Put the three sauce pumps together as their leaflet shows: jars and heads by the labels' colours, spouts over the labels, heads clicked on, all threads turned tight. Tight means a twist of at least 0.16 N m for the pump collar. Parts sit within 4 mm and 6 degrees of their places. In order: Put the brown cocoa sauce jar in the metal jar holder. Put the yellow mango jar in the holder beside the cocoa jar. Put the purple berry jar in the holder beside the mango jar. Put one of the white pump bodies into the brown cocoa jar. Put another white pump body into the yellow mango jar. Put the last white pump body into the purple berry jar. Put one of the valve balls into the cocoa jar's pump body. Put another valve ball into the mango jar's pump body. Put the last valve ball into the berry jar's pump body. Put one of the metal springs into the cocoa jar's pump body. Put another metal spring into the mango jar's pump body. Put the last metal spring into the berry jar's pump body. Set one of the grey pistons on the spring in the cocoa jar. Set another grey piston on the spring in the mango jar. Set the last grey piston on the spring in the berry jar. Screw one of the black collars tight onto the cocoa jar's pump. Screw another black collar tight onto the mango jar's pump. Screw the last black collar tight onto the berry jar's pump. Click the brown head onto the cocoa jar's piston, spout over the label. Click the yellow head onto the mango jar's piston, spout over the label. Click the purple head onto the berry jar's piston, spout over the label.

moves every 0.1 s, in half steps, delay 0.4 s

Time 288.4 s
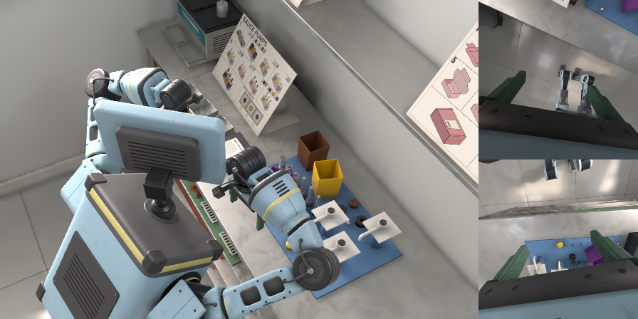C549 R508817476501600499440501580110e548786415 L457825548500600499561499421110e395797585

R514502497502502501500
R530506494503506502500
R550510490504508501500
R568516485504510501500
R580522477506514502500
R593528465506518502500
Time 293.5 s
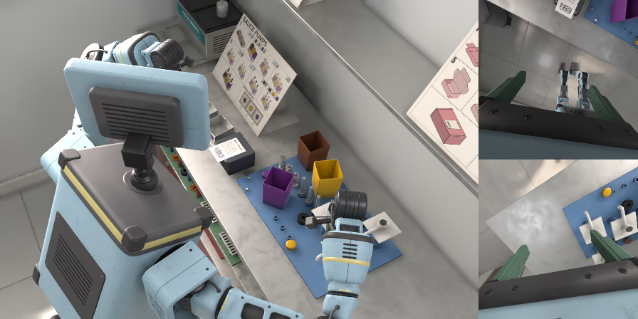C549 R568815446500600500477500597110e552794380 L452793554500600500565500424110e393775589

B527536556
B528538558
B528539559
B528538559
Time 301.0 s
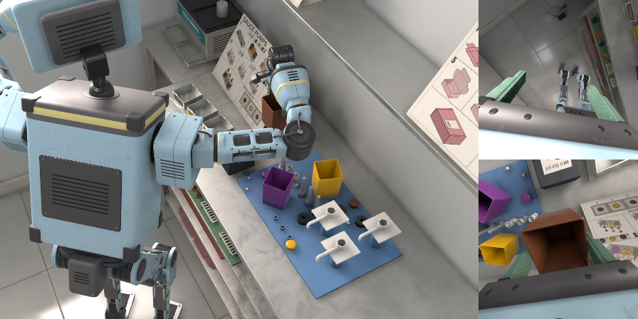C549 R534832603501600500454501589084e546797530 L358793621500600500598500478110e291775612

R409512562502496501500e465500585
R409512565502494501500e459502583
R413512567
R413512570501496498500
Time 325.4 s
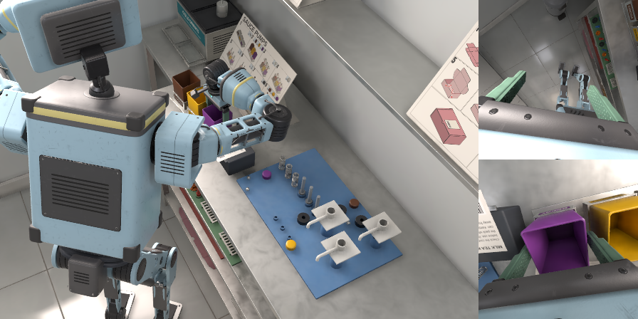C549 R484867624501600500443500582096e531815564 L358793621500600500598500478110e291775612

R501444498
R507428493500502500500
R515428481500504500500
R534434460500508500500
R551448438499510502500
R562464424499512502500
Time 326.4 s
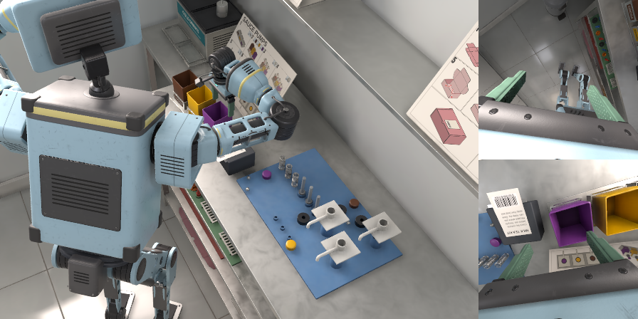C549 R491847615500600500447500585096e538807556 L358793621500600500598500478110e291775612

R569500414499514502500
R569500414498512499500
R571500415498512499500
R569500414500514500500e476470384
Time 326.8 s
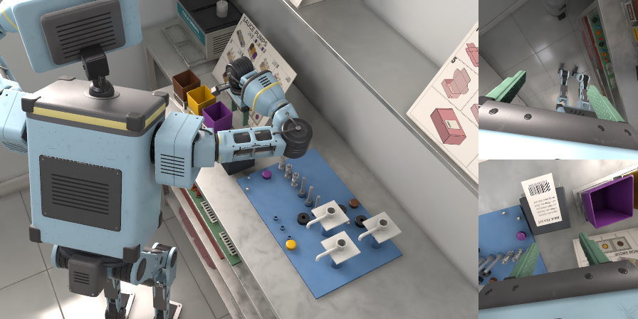C549 R506844597501600500455500589065e545802532 L358793621500600500598500478110e291775612

R569500414500514500500
R569500414500512500500
R569500414497512501500
R568500416500514500500
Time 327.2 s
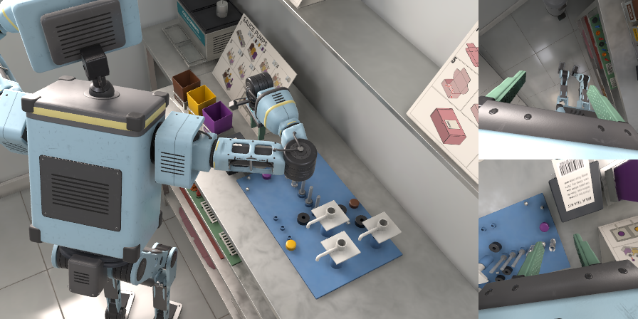C549 R521844578500600500464500593054e545795505 L358793621500600500598500478110e291775612

R571500415500514500500
R572500413498514499500e456490440
R569500414498512499500e459498449
R568502416500512500500
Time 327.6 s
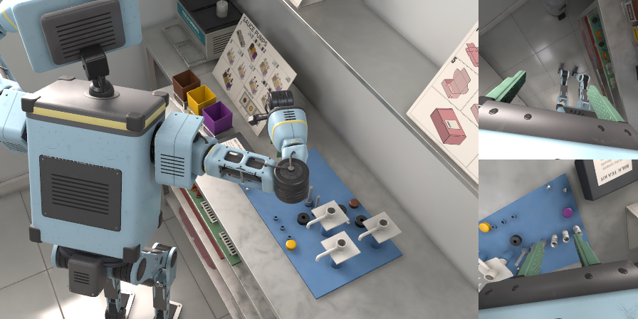C549 R537844559500600500474500596054e537789482 L358793621500600500598500478110e291775612

R569502414500514500500
R569504414498514499500
R568508416498512499500e478502478
R566516419498512499500e483510482
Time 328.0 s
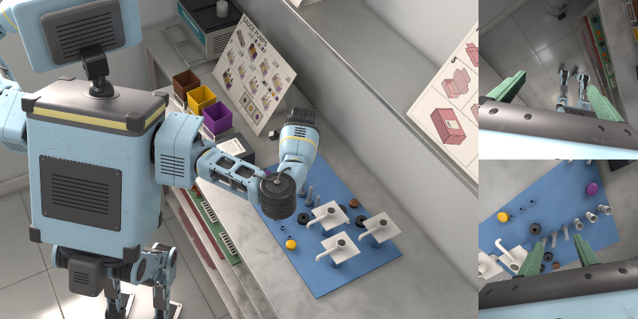C549 R552844540500600500483500599054e527787468 L358793621500600500598500478110e291775612

R560526424498512499500
R543534447498508499500
R524536471498504499500
R511524491
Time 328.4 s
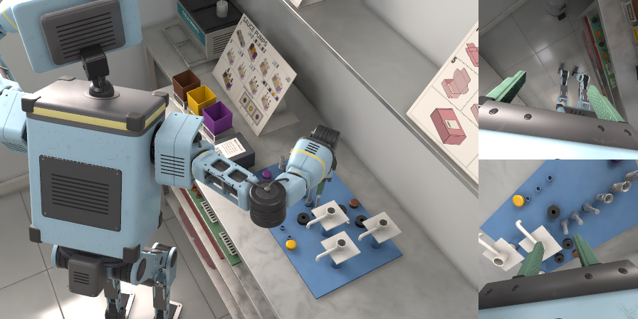C549 R567845522500600500493500600054e521786461 L358793621500600500598500478110e291775612

R504508498
hold
hold
R499522502501502498500
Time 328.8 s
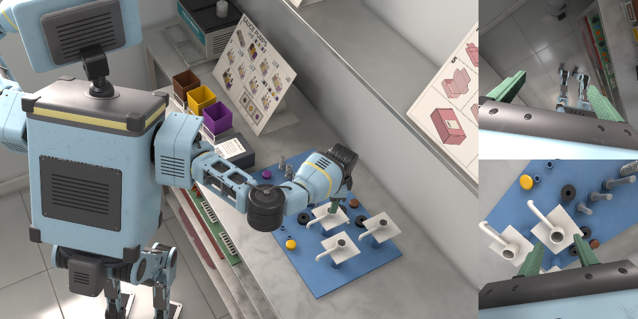C549 R577852510500600500500500600054e520787460 L358793621500600500598500478110e291775612

R499546502
R499550502e503520499
R500540500e503520499
R498522499e502506501
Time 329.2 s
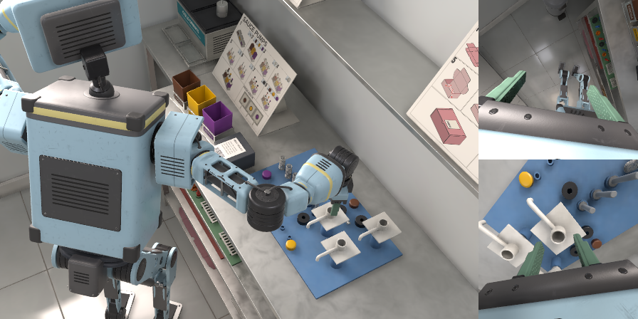C549 R578853510500600500500500600054e520787460 L358793621500600500598500478110e291775612

hold
R500500500
R500500500502500501460
R500500500502500501460
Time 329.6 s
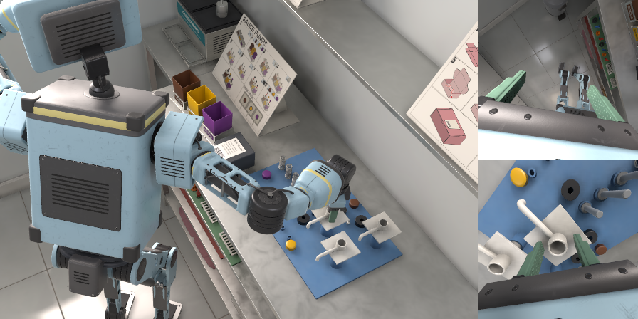C549 R577863510501600500501500600054e521790460 L359793621500600500598500478110e291775612

R500500500500500500460
R500500500500500500468
hold
hold
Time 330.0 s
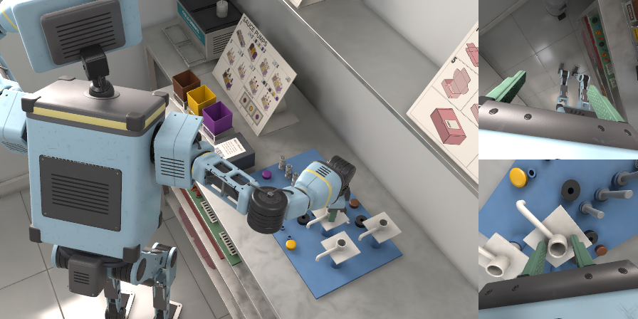C549 R577863510500600501501499600037e521790461 L358793621500600500598500478110e291775612

R500472500
R500442500
R500424500
R499420504e493488496
R492420516
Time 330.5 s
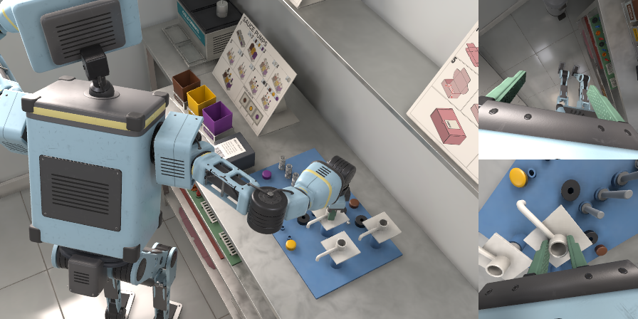C549 R577863510500600501501499600031e521790461 L358793621500600500598500478110e291775612

R477426531
R459438554
R446450574
R436464585500498500500e520496520
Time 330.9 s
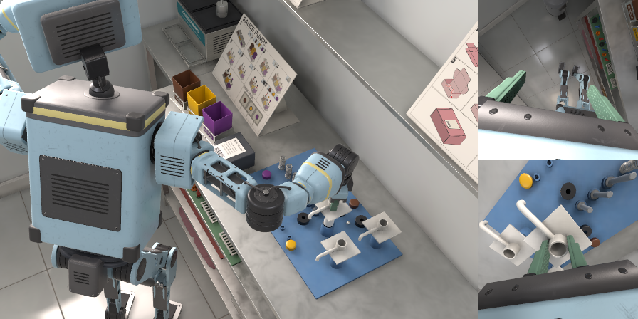C549 R577848510500600501501499600031e519787460 L358793621500600500598500478110e291775612

R434476588e526502527
R434486588502498501500e531504533
R433492590
R432494592500498500500
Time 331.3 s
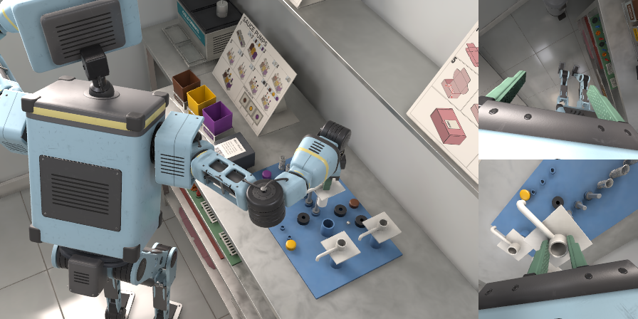C549 R569834521501600500501500600031e520783461 L358793621500600500598500478110e291775612

R430494591
R431494589502498501500
R433494590501496503500
R433494590
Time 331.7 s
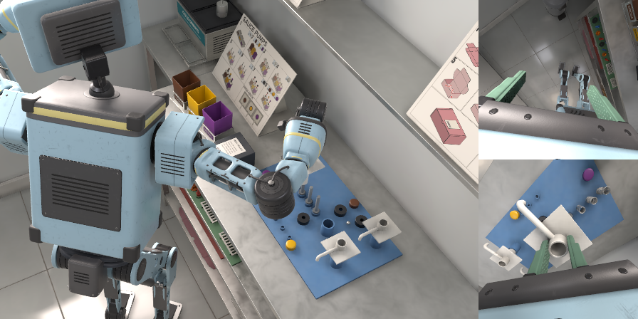C549 R554830540501600501499499600031e527783468 L358793621500600500598500478110e291775612

R432494592
R430494591500498500500
R431494589
R433494590503498499500
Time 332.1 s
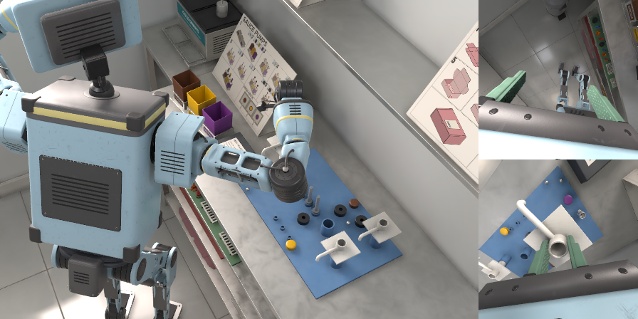C549 R539829560500600500497500600031e537786484 L358793621500600500598500478110e291775612

R432494592e505542633
R433494590500498500500e494526628
R431494589500496500500e485508620
R431494589e478486610
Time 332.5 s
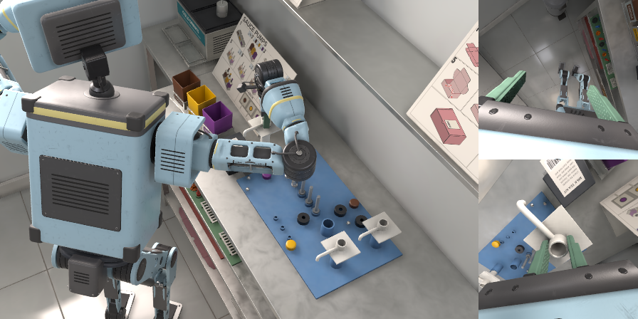C549 R524828579500600500496501600031e546795509 L358793621500600500598500478110e291775612

R431494589500498500500e471474605
R433492590e466458595
R433494590502498501500e460456589
R433492590503498499500e454452584
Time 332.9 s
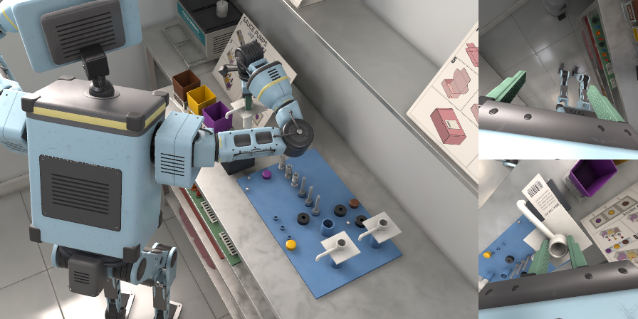C549 R509827599500600500494500600031e544801538 L359793621500600500598500478110e291775612

R433494590e444462585
R433492590502498501500
R433494590502496501500
R433500590
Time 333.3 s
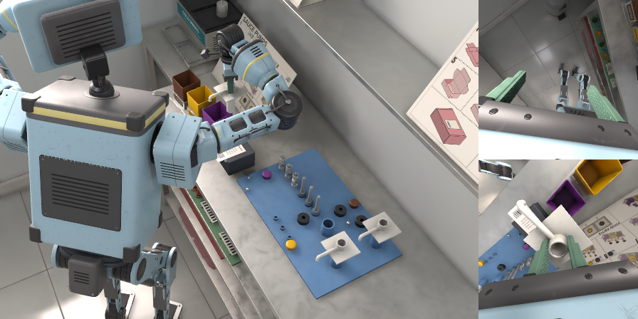C549 R494825619500600500493500600031e536793560 L358793621500600500598500478110e291775612

R433494590
R433498590502498501500
R433504590503496499500
R436514585
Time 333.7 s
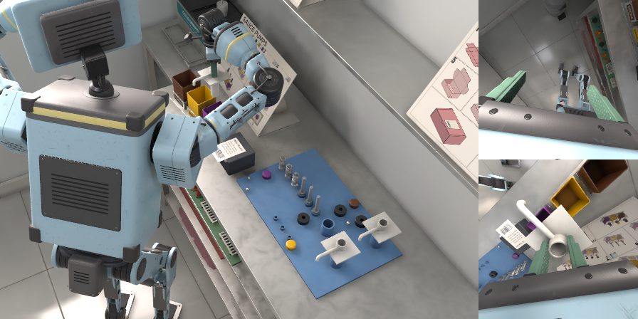C549 R479824638500600499491501600031e522788578 L358793621500600500598500478110e291775612

R444524578502498501500
R462540554
R481556528
R495576511502498501500
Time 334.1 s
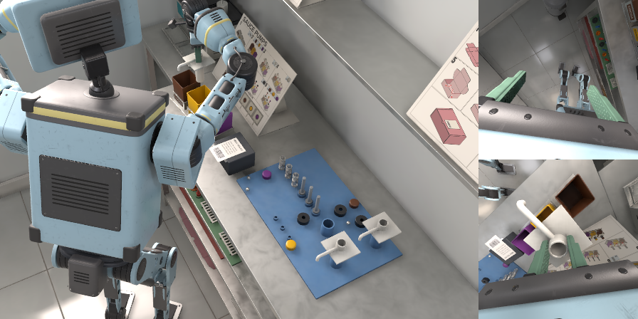C549 R464824658500600500490500599031e501786594 L358793621500600500598500478110e291775612

R502592501
R501582498
R500560500
R500530500
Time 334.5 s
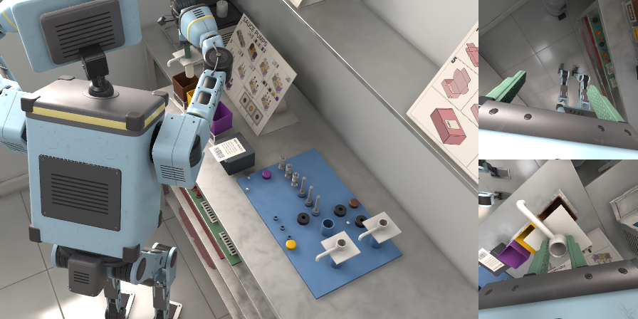C549 R454832670500600500489500599031e485789600 L358793621500600500598500478110e291775612

hold
hold
hold
R487510494
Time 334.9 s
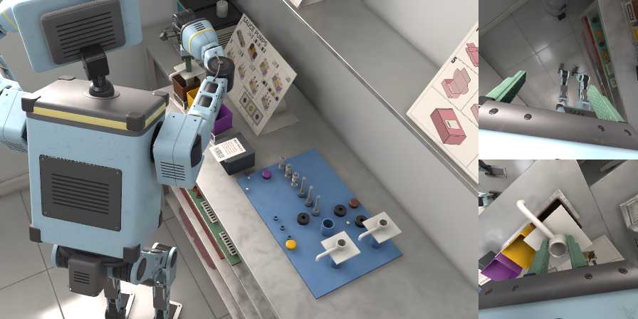C549 R454849670500600500489500599031e486798600 L359793621500600500598500478110e291775612

R478518490502500501500
R481524492
R494524498
R500526500
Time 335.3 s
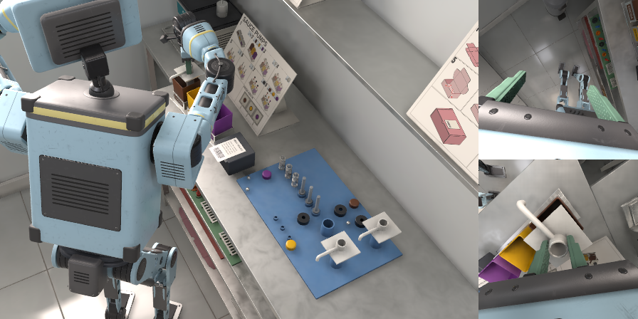C549 R455850670500600500489500599031e487798600 L358793621500600500598500478110e291775612

R500524500
R500518500
hold
hold
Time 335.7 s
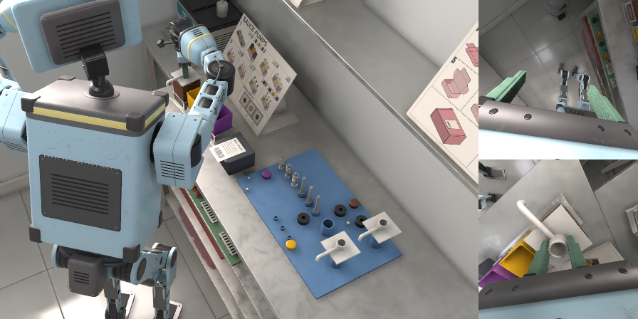C549 R451855669500600501489499599031e487801600 L358793621500600500598500478110e291775612

R500516500
R500512500
R502496501
R503476502
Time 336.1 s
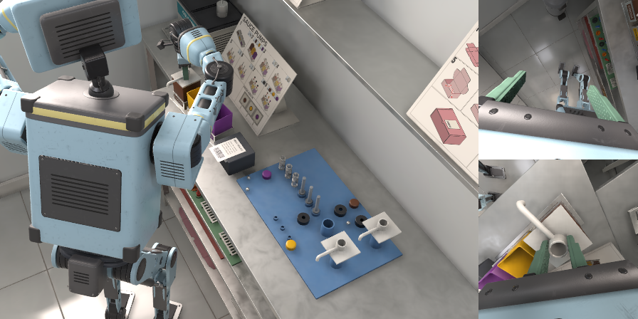C549 R451856669500600500489500599031e486802600 L358793620500600500598500478110e291775612

R512464501
R516464498
R512480501
R504494501
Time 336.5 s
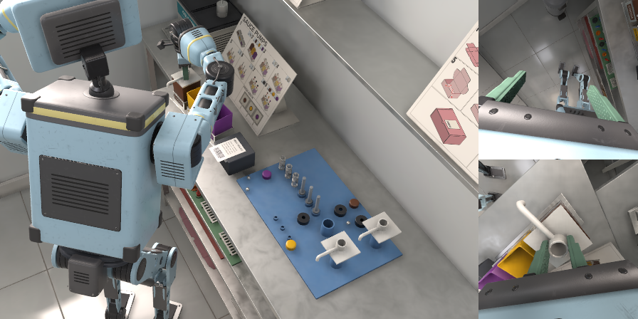C549 R451855669500600501489499599031e486802600 L358794621500600500598500478110e291775612

hold
hold
R488508499502500501500
R478518500504500501500
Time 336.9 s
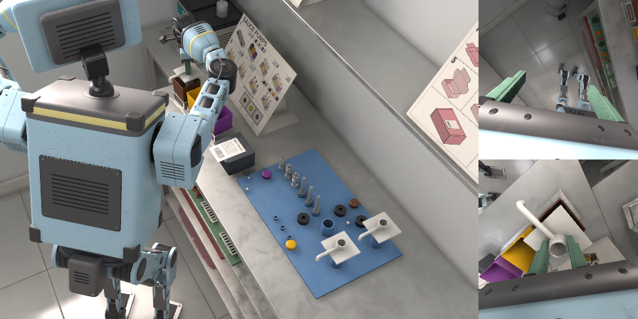C549 R454850669499600501489499599031e489798600 L359793621500600500598500478110e291775612

R483526501
R494526501
R500526500
R500524500
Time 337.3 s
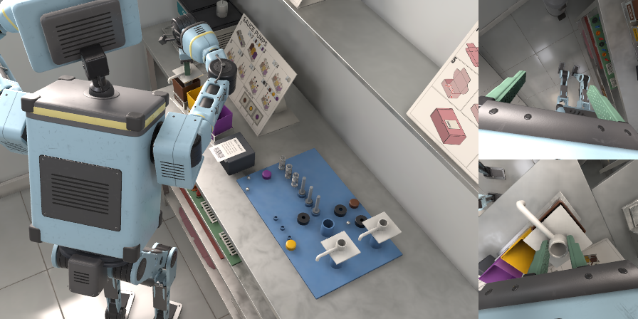C549 R452851669499600502489498599031e488799600 L359793621500600500598500478110e291775612

R498516499
hold
R500514500
hold
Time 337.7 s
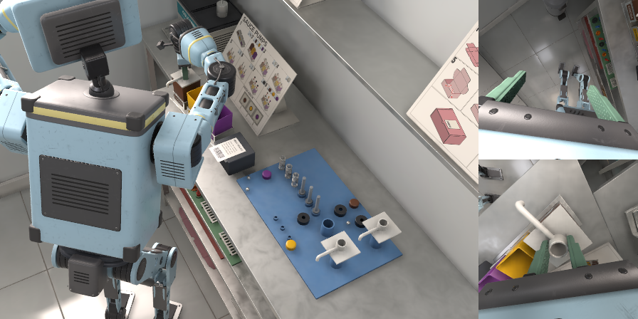C549 R451856669499600503489497599031e488802600 L358793621500600500598500478110e291775612

R500510500
R500494500
R503474499
R510462499
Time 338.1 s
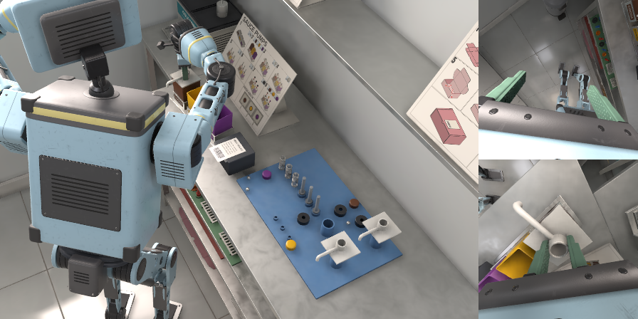C549 R451856669499600502489497599031e487802600 L358793621500600500598500478110e291775612

R517464499
R513480499
hold
hold
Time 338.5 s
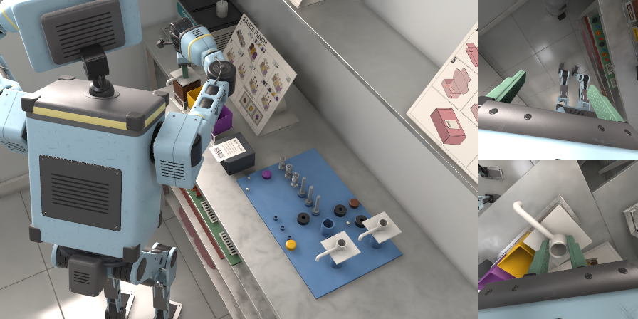C549 R451853669499600503489497599031e488801600 L358793621500600500598500478110e291775612

hold
R496506502499502497500
R492512504500504493500
R491516503499504490500
R492516502499504490500
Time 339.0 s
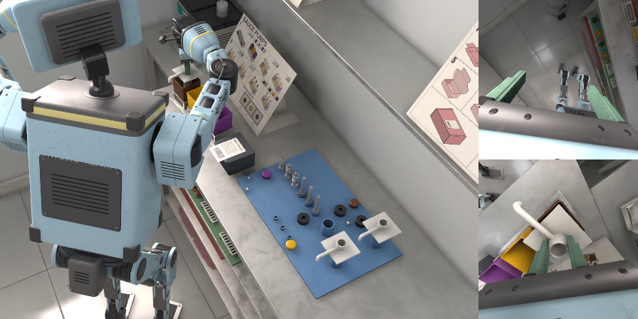C549 R453850669499600503489497599031e489799599 L358793621500600500598500478110e291775612

R493520500
R497522501
R500524500500502500500
R500520500
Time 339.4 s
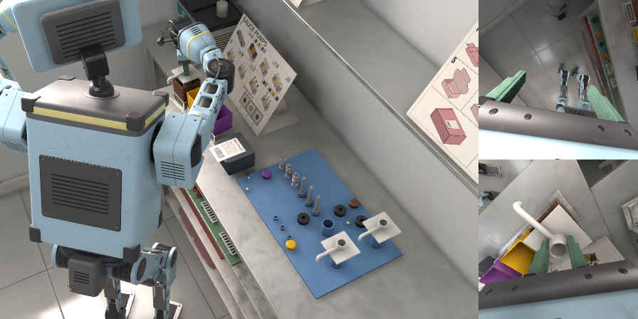C549 R452852670504600503491498600031e486799600 L358793621500600500598500478110e291775612

R500512500
hold
hold
hold
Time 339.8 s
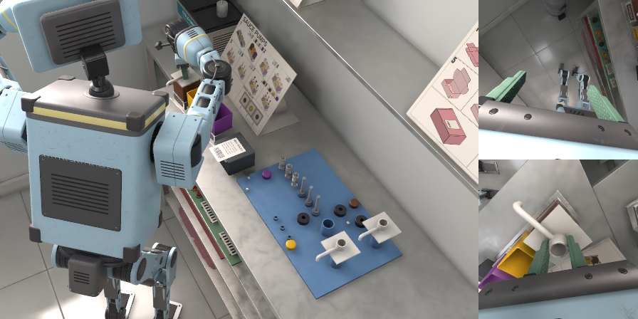C549 R451857670506600502492498600031e484801601 L359793621500600500598500478110e291775612

R500504500500500500512
hold
hold
hold
hold
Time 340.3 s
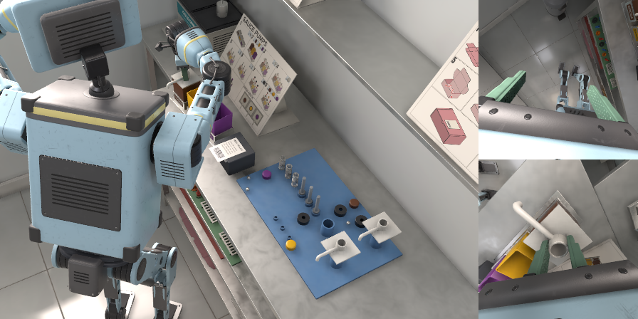C549 R451858670506600502493498600031e484802601 L358793621500600500598500478110e291775612

hold
R500472500
R501444498
R507430490500504500500
R517432475500508500500
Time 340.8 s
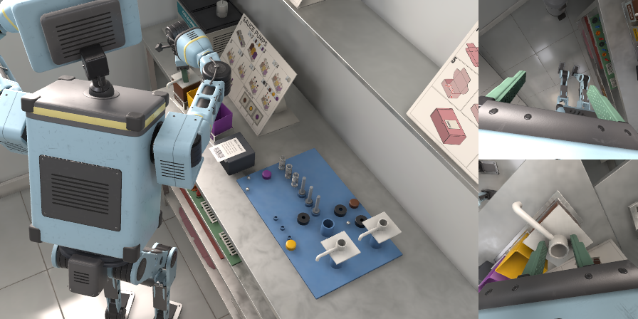C549 R451858670506600502492498600043e484802601 L358793621500600500598500478110e291775612

R534440453502516501500
R548456431502524501500
R558472416501528503500
R560484410501530503511e599492441
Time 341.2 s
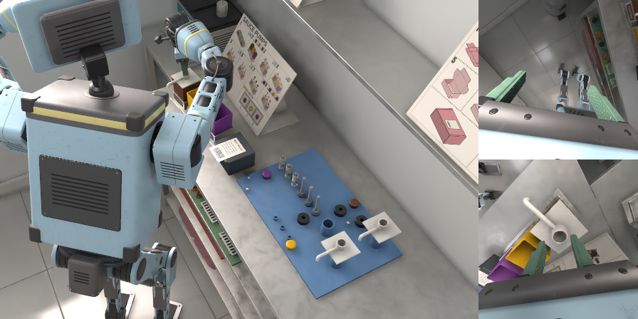C549 R452847668506600502494498600043e486797601 L358793621500600500598500478110e291775612

R561492408499530502500
R561498408499530502500
R561502411501532503500
R561506408499532502500
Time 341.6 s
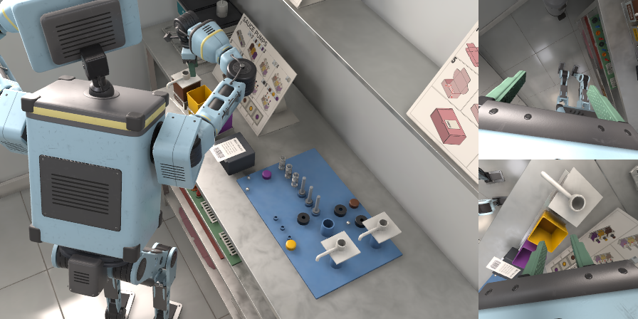C549 R463838652506600503512496599043e504793593 L359793621500600500598500478110e291775612

R561506408499530502500
R561504408499530502500
R562504409499532502500
R562504409499532502500
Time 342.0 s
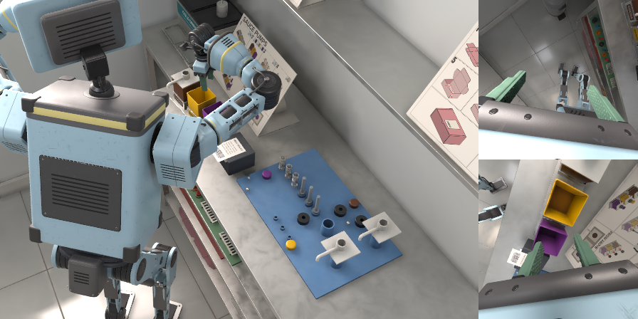C549 R476837633505600503535495594054e523793578 L358793621500600500598500478110e291775612

R561506408499530502500
R561504408501530503500e535498386
R562504409501530503500
R562504409499530502500
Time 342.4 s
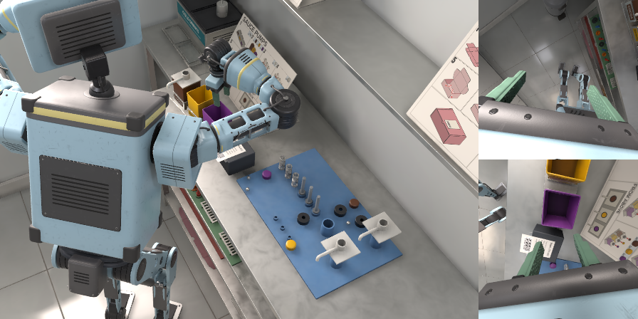C549 R490838613505600502556495583054e537795559 L358793621500600500598500478110e291775612

R560504410499530502500
R560502410500532500500
R561502411500532500500
R561504411499530502500
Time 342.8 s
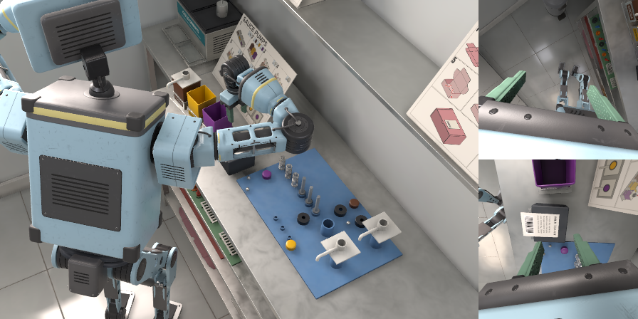C549 R504839593504600502573496568054e545795534 L358793621500600500598500478110e291775612

R561504411499530502500
R560504410500530500500e457510387
R561502408500530500500
R562502409499530502500
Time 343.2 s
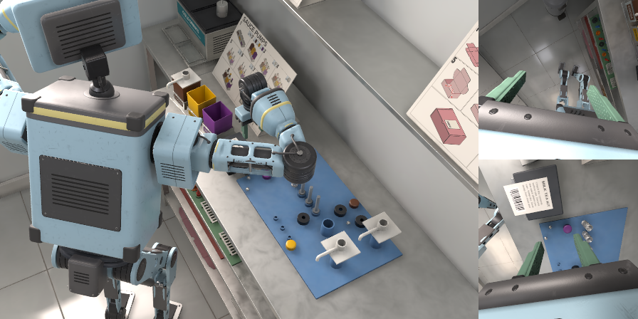C549 R517840574503600502587496549054e545796506 L358793621500600500598500478110e291775612

R561504411499530502500
R561504411500530500500e442508428
R562504409498530499500e444514436
R561504411500530500500
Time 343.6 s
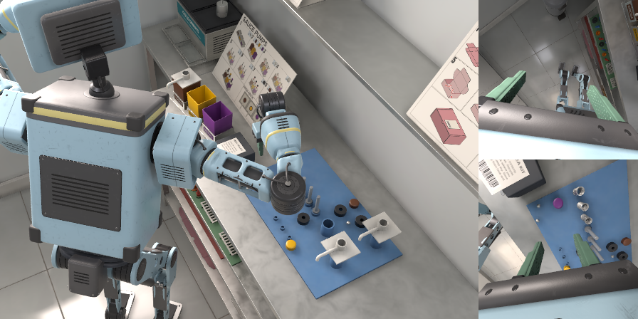C549 R531841554502600501596497527054e536798480 L358793621500600500598500478110e291775612

R561504411500530500500
R562502409498530499500e457502464
R561502408498530499500e461504469
R560504410499532502500e469502477
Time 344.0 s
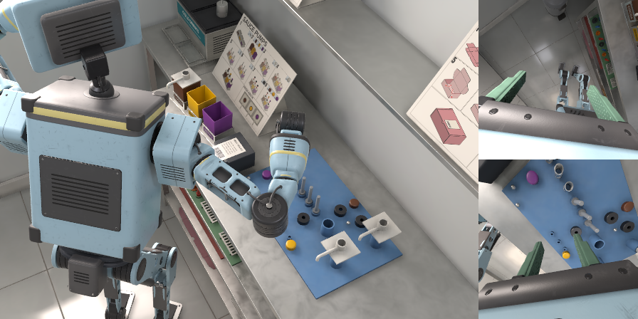C549 R544842534502600501600498505054e523799463 L358793621500600500598500478110e291775612

R561504411499532502500e476498482
R561504411498530499500e483498489
R560508410498530499500e488498492
R560512410500530500500e495500497
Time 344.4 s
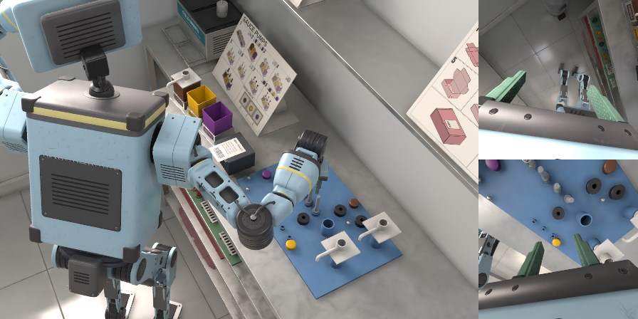C549 R558842514501600501598499482054e513800454 L358793621500600500598500478110e291775612

R559520414498528499500e503502502
R554530423498526499500e508506506
R537536448498518499500e508510506
R522538471498510499500
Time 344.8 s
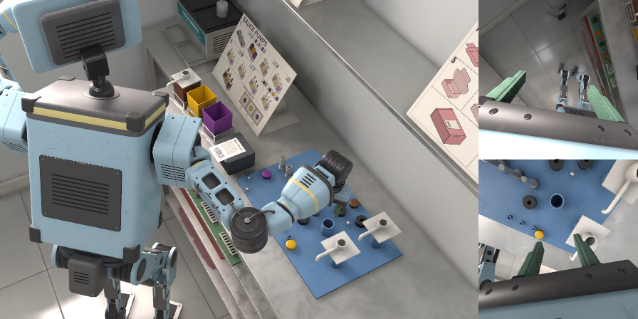C549 R571844494500600501591500459054e509800451 L358793621500600500598500478110e291775612

R509524489
hold
hold
R503524502
